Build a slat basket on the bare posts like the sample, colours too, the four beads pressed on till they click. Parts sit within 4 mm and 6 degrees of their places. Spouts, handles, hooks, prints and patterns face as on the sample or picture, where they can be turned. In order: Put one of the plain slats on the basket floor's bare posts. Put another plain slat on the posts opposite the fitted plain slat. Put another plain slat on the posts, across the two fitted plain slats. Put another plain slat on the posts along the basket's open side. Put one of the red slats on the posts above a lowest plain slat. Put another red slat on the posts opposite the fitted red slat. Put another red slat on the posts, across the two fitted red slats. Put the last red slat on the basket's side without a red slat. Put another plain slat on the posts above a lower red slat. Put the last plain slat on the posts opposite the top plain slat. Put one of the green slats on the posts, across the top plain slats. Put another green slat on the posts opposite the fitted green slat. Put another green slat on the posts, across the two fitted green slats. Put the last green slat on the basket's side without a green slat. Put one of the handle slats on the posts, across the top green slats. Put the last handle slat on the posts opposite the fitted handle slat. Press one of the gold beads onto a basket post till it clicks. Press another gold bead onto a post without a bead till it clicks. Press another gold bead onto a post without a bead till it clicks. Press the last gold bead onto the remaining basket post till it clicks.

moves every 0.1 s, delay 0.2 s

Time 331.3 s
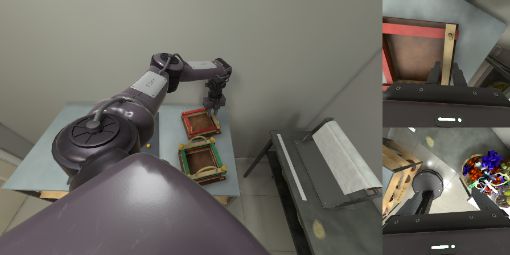C552 R618572218500600500564500423110e574494155 L529660398501600500596499529025e480562350 E550552

L499489498
L497478497
L484471492500497500500
L468470486500493500500
L457476482500489500500
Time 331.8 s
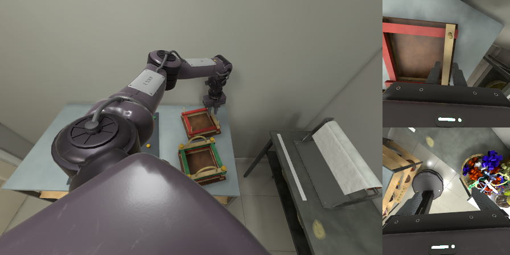C552 R617572218500600500564500423110e574494155 L528654397501600500596499529025e473558351 E550552

L451484479500486500500
L449491478500486500500
L449495478499486500500
L450498478499486500500
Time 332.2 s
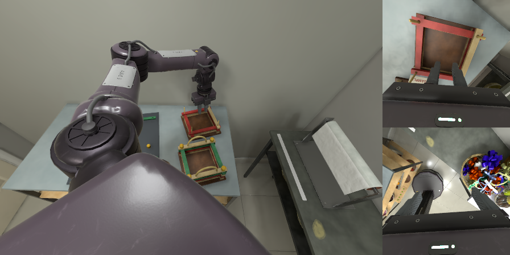C552 R618572218500600500564500423110e575494155 L509645390501600501589499546025e447554349 E550552

L450499478500486501500
L449499477500486501500
L449499478499486500500
L449499478499486500500
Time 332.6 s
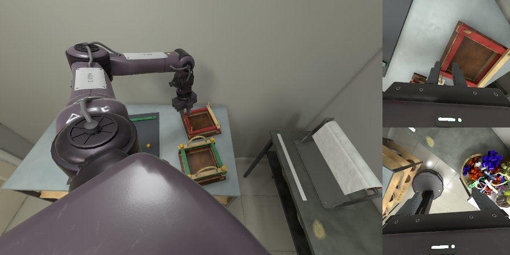C552 R618572218500600500564500423110e575494155 L487645380500600501577500564025e426552339 E550552

Re501500502 L449499478500486500500e463495466
L449499477500486500500
L450500477500486500500
L449500478500486500500
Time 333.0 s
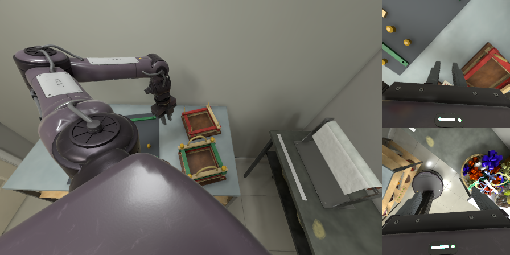C552 R618572218500600500564500423110e575493156 L464644371500600501561499579025e409549324 E550552

L449500478500486500500e478494461
L449500478500486500500e481496460
L449500478500487500500e485495461
L449501477500487500500e488494461
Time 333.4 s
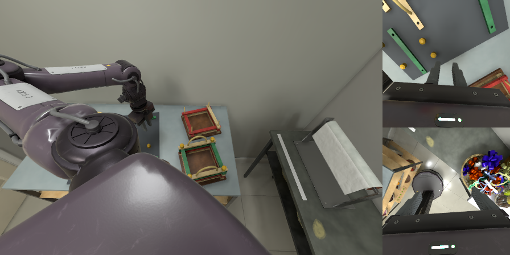C552 R618572219500600500564500423110e575493156 L441645361500600501542499591025e398545306 E550552

L449502477500486500500e491494463
L450503478500486500500e493496465
L450505478500486500500
L450507478500486500500e499489478
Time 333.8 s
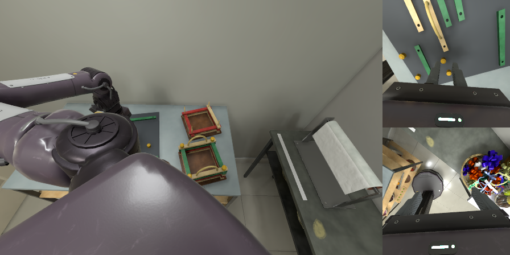C552 R618572219500600500564500423110e575493156 L419645352500600500522500598025e394542288 E550552

L450508479500486500500e502479488
L450511479500486501500e504475498
L453515479500487501500e504480504
L461521483500490500500e504488514
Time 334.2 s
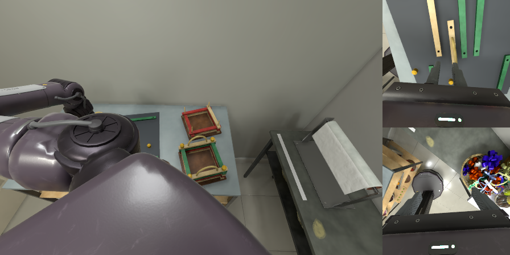C552 R618572219500600500564500423110e576493156 L396649343500600500500500600025e394535283 E550552

L470526487500494500500e502499517
L483523492e500507512
L494516497501499500500e499508506
L499507499e499506501
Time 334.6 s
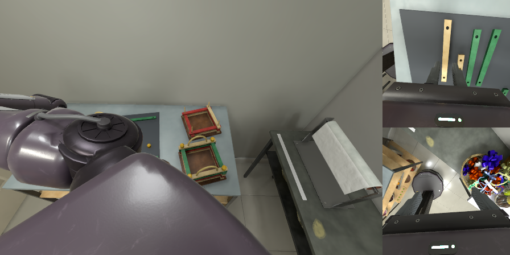C552 R618572219500600500564500423110e576493156 L381659336500600500487500599025e395534288 E550552

Le500502501
hold
hold
hold
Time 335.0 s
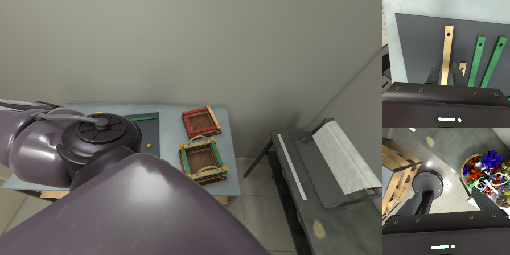C552 R618572219500600500564500423110e576493156 L380662336500600500486500599025e395535289 E550552

hold
L501500499
L501500499
hold
hold
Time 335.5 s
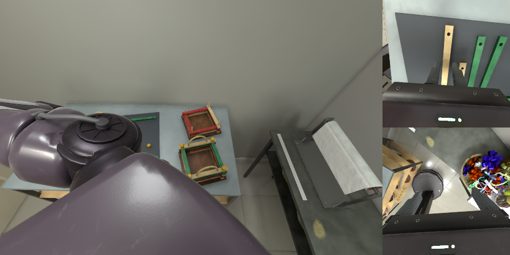C552 R618572219500600500564500423110e576493156 L380662336500600500487500599025e395535289 E550552

L501509499
L501519499
L500519499
L500514500
L500507499
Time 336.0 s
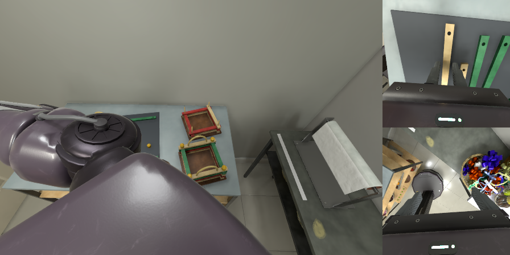C552 R618572219500600500564500423110e576493156 L381668336500600500487500599025e395539292 E550552

hold
hold
L500499499500500500474
hold
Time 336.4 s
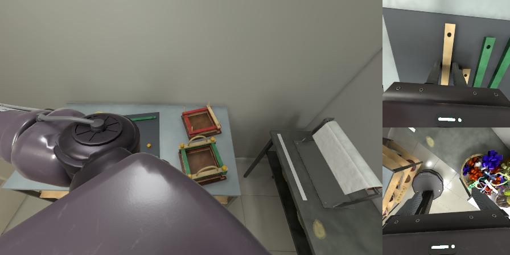C552 R618572219500600500564500423110e576493156 L381671336500600500487500599025e395541292 E550552

hold
hold
hold
hold
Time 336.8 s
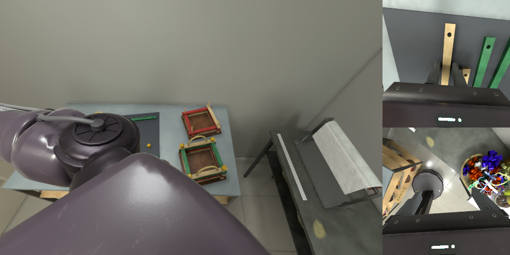C552 R618572219500600500564500423110e576493156 L381671336500600500487500599025e395541292 E550552

hold
hold
L500489499
L502478500500501500500
L510467502500505500500
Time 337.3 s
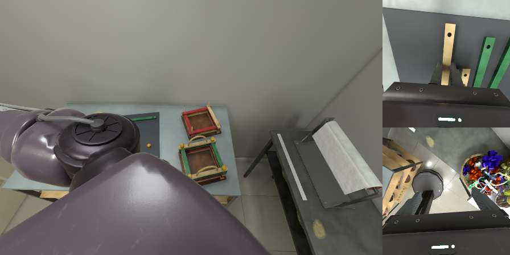C552 R618572219500600500564500423110e576493156 L381670336500600500487500599015e395539292 E550552

L521459507500510500500e504474491
L533463513499515500500
L541472518500517500500
L547479521500518500500
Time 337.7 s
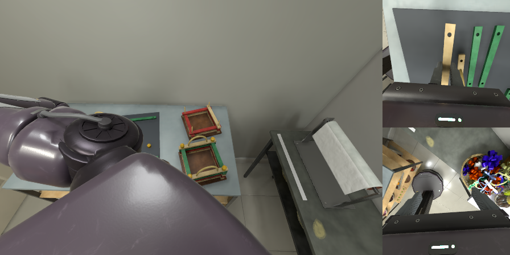C552 R618572219500600500564500423110e576493156 L387655339500600500497500600015e397529289 E550552

L548484521500518500500
L549488521500518499500e505500519
L549490521500518499500e505504522
L549492521500518500500e506507526
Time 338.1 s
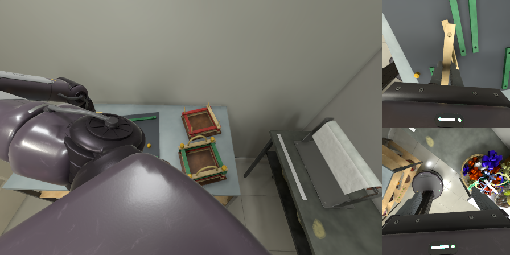C552 R618572219500600500564500423110e576493156 L408647348499600500525500597015e399525296 E550552

L550493522500518500500e507510529
L550495522500518500500e509513531
L550496521500518500500e511515532
L550497521500518499500e513518533
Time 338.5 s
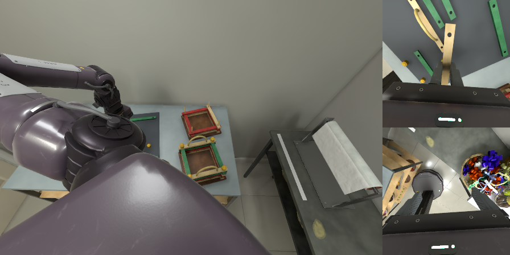C552 R618572219500600500564500423110e576494156 L430644359500600500551500586015e402530308 E550552

L550497522500518499500
L549498522501517500500
L550499521501517500500
L550499521500518500500
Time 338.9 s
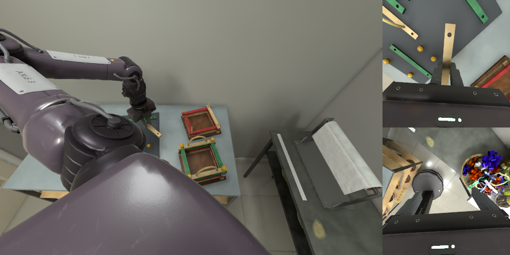C552 R618572219500600500564500423110e575494156 L452643369500600500573500569015e409538323 E550552

L550499522500518500500
L550500522501518500500
L549500521501517500500
L545501519501513500500
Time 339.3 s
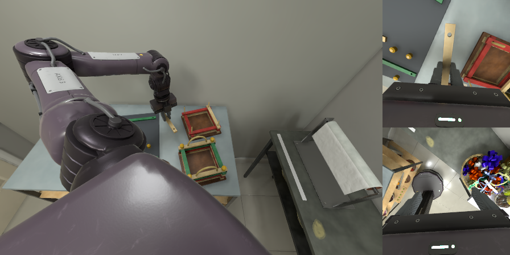C552 R618572219500600500564500423110e575494155 L475643379500600500589500546015e422551337 E550552

L539502516501509500500
L526505510500505500500
L511508504
L502505500
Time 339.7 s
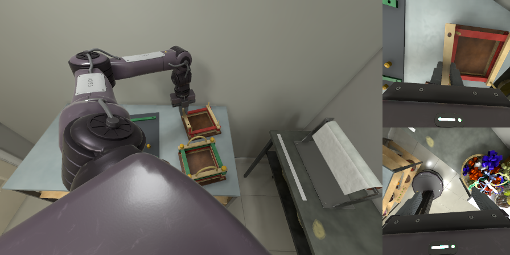C552 R618572218500600500564500423110e575494155 L493644387500600500596500529015e437560345 E550552

hold
hold
hold
L500502499
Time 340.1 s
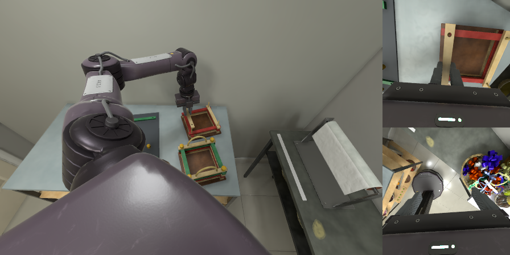C552 R618572218500600500564500423110e575494155 L495646388500600500596500528015e438561345 E550552

L499504498
L499506498501501500500
L499508498
L499513498
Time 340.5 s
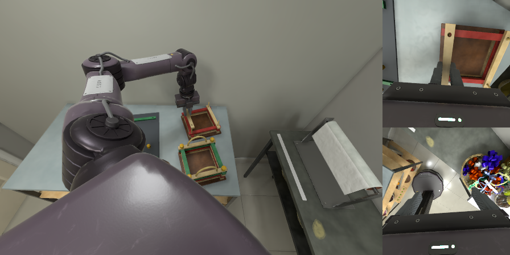C552 R618572218500600500564500423110e575494155 L495648388500600500596500528015e438561345 E550552

L500518499
L500522499
L500521499
L500514499
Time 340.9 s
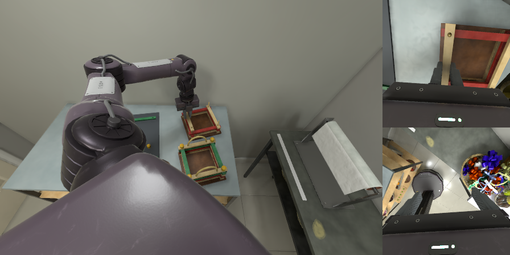C552 R618572218500600500564500423110e575494155 L495655388500600500596500528015e439564345 E550552

L499506499500500500510
L499501499
hold
hold
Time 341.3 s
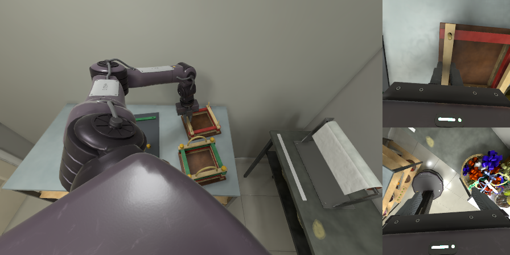C552 R618572218500600500564500423110e575494155 L495661388500600500596500528015e440565345 E550552

hold
L500499498
L500499498
hold
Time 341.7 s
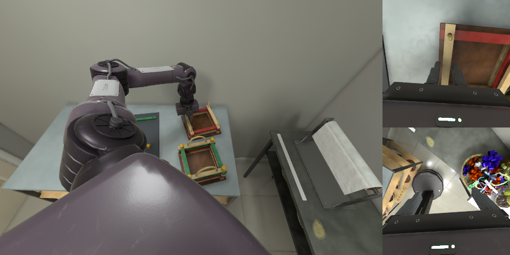C552 R618572218500600500564500423110e575494155 L495661388500600500596500528025e440565345 E550552

hold
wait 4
L499489498
L497479498500499500500
L486471495500494499500
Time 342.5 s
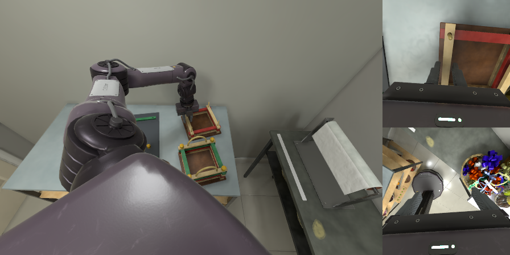C552 R618572218500600500564500423110e575494155 L494659387500600500596500528025e440564345 E550552

L471469490500489500500
L458475487500485500500
L451484485500483500500
L449491485500482500500
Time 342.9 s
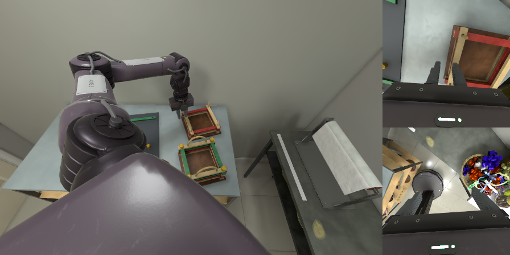C552 R618572218500600500564500423110e575494155 L483647384500600500591500542025e428555341 E550552

L449495485500482500497e471475477
L449498485500482500500
L449499484500481500500
L448499483500482500500
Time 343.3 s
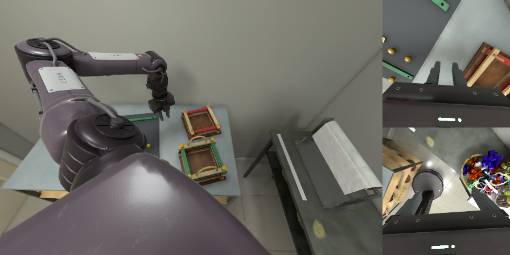C552 R618572218500600500564500423110e575493156 L460645378500600501575500566022e414543330 E550552

L448499484500482500500
L448499485500482500500
L449499484500482500500e487486475
L449499484500482500500e488489475
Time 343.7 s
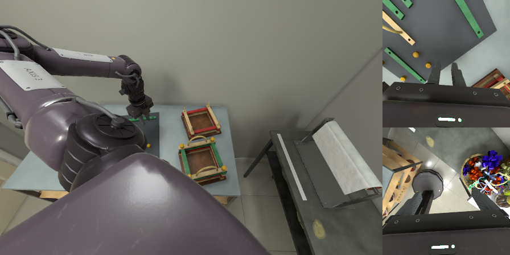C552 R618572219500600500564500423110e575493156 L437645372500600500554500584022e407532318 E550552

L448499485500481500500e491490478
L448499484500481500500e493491480
L448499484500482500500e493494481
L449500485500482500500
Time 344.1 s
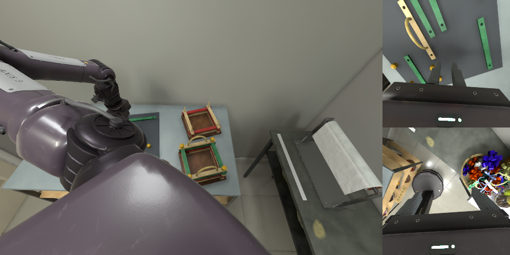C552 R618572219500600500564500423110e575493156 L414645365500600500527500596022e402528307 E550552

L449503485500482500500
L451512485500482500500
L456520486500482500500
L467529490500486501500
